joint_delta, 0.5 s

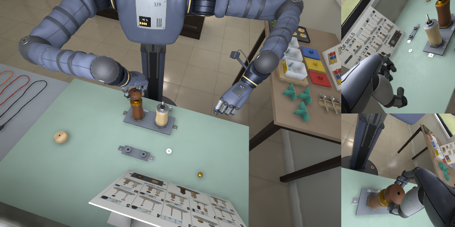R joints 72 31 -71 101 111 -91 -70, 404 -52 190, 1 0 -100, -77 64 -1, 48, tips 16 14 124, 24 77 125, 6 77 125, -10 43 56, -22 42 51. L joints 116 78 -124 114 105 -45 -22, 472 298 192, 0 0 -100, -64 76 0, 25, tips 16 -19 107, 16 -75 107, 6 -43 74, -10 -41 66, -21 -39 60. Torso joints 770. Base. Camera 847 41 711, -55 8 -83, 1 100 9

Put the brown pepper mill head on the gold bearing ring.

R483501492496483510487485t500522496i499489498m500490497r500500500l500500500 Lt500500500i500500500m500500500r500501499l500500500 B500500500
